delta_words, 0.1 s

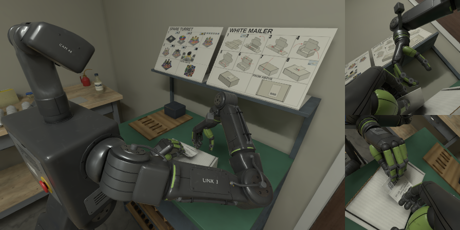R 128 467 566, 16 97 -20, -79 24 56, 43, tips 15 18 125, 21 76 126, 4 76 125, -12 76 122, -28 78 109. L 32 495 568, 76 50 43, -43 87 -25, 0, tips 16 -42 124, 22 -53 125, 4 -51 126, -12 -48 120, -27 -50 109. Base. Camera 1501, -1 48 88, 100 1 0

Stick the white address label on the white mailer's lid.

R left 23 down 15 away 13 tipaway 0 open 1t500501500i501501500m500500500r500500500l500500500 L left 4 down 12 near 7t501487495i499509496m500506497r500500500 B500500500
